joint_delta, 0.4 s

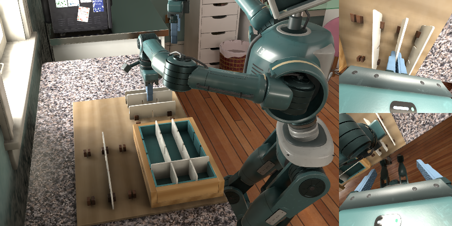R joints 133 32 -102 97 -53 97 -116, 399 -121 278, 0 0 -100, 0 -100 0, 110. L joints 99 3 -99 72 -79 84 -93, 486 -46 62, 0 1 -100, 32 -95 -1, 3. Torso joints 389. Base. Camera 286 1167 773, 9 -84 -54, -99 -11 0

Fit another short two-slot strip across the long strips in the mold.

R500499500499500500500500 L573543532537554557498497 B500500500
